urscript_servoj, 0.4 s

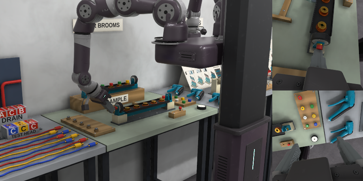R joints 28 36 4 118 0 23 -28, 377 -353 1077, 0 0 -100, 0 -100 0, 94. L joints 27 79 8 89 -123 -44 9, 386 209 875, -3 -67 -74, -100 0 4, 0. Torso joints 882. Base. Camera -739 1107 1298, 71 -67 -23, -68 -73 0
servoj([0.4925, 0.6222, 0.0615, 2.0567, 0.0032, 0.4022, -0.4954]) # right
rq_move(0) # right
servoj([0.4651, 1.3757, 0.1390, 1.5560, -2.1457, -0.7688, 0.1526]) # left
rq_move(255) # left
set_torso([0.882])
set_base([0.000, 0.000, 0.0000])

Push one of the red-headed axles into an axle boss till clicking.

servoj([0.4175, 0.7310, 0.0967, 1.9818, 0.0051, 0.3268, -0.0461]) # right
rq_move(143) # right
servoj([0.5469, 1.3773, 0.1065, 1.5241, -2.2846, -0.8019, 0.2302]) # left
rq_move(146) # left
set_base([0.000, -0.001, -0.0016])
